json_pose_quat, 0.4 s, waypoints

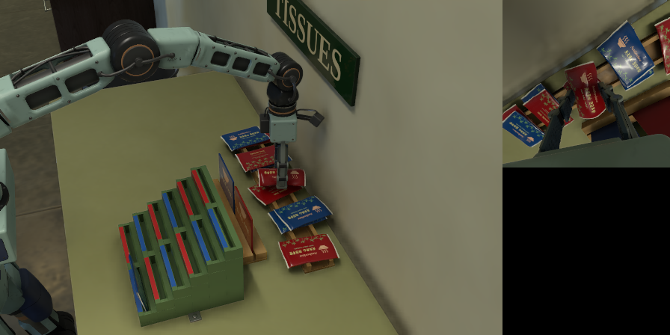R 703 96 70, 0 0 -100, -28 -96 0, 57. Base. Camera 274 -968 971, 25 75 -61, 95 -32 -1
{"arm": {"position": [0.703, 0.096, 0.070], "rotation": [0.002, 0.990, -0.139, 0.002], "gripper": 0.057}, "base": [0.000, 0.000, 0.000]}

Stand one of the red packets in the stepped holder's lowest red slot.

{"arm": {"position": [0.670, 0.051, 0.134], "rotation": [0.003, 0.993, -0.116, -0.001]}}
